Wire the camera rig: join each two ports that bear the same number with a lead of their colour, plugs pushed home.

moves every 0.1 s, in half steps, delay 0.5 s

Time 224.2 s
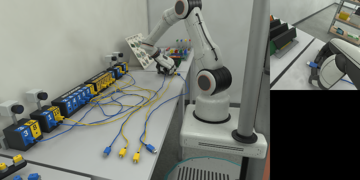C521 R548607596496592539598510486004t524549655i525586657m509562605r486557594l470555585e561497493

Rt500502499i500498499m500500495r500500496l501501496
Rm500500496r500500496l501501496
Rm500500496r500500496l500501497
Ri501497499m500500496r500501496l500501497
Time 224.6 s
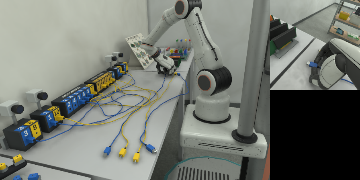C521 R548607596496592539598510486001t524550654i526584657m509562605r486557593l470556584e561497493

Rm500500496r499501496l500501497
R501494499t501504499i501496498m500500496l500501497
R497476500i500495498m500501497r499501497l500501497
R489454501500498500500t501505499m500501497l500501498
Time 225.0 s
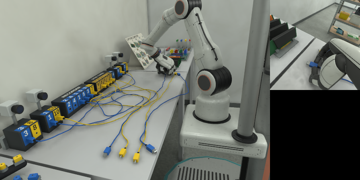C521 R548607596496592539598511486001t524550654i525583656m509562598r486557588l471557579e561497493

R475436501500490500500m500502498r500502498
R462432503500482500500i501495498m500501498
R455448505500472497500r500502499
R449470508500466497500t501506498i501493497r500502499
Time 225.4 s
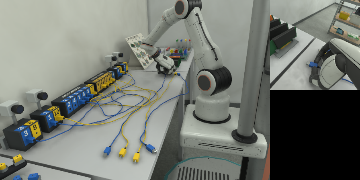C521 R548607596496592539598511486001t524550654i526583656m509562593r486558583l470558575e561497493

R448486507499464499500t501507497i501492496
R451492507499464499500t501506498i501493497l500500499
R451494504499464499500t501507497i502492496
R450494501499464499500t501508497i502491496
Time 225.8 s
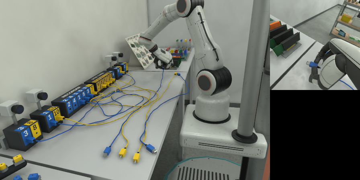C521 R543595596493592538599511493001t525551654i525583657m509564590r486559580l469559573e563494489

R449494497500464500500t501510496i502490495
R446496492500464500500i502489494
R442496483499464499500t502511495i502488494
R441496476499464499500
